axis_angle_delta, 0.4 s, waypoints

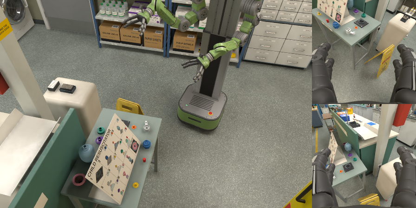R 587 -442 525, 93 -24 -28, -25 -97 0, 126, tips 18 -74 147, 18 74 147, -18 74 147, -18 -74 147. L 557 -24 286, 67 -55 -50, -59 -80 8, 126, tips 18 74 147, 18 -74 147, -18 -74 147, -18 74 147. Base. Camera 1823 348 1392, -60 -30 -74, -45 89 0

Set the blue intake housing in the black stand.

right position: 0.0 0.0 0.0; thumb: 0.0 0.0 0.0; index: 0.0 0.0 0.0; middle: 0.0 0.0 0.0; ring: 0.0 0.0 0.0
left position: 0.0 2.9 -1.6; rotation: 0.95 0.31 0.07 7.8
